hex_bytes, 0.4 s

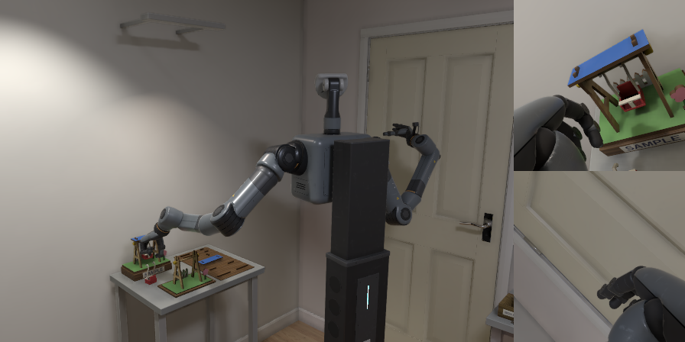R 643 175 2019, -78 -3 63, 62 -20 76, 96, tips 17 -13 122, 29 106 123, 6 107 125, -18 107 121. L -436 669 1656, -2 100 1, 93 2 -37, 14, tips 17 -25 108, 26 -68 109, 6 -44 75, -13 -40 67. Base. Camera 776, 0 18 98, 100 0 0

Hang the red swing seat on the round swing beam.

80080080080080080000080080080080080080080080080080080080080980495D800800800D94800800800800800800800800800800800800800800800
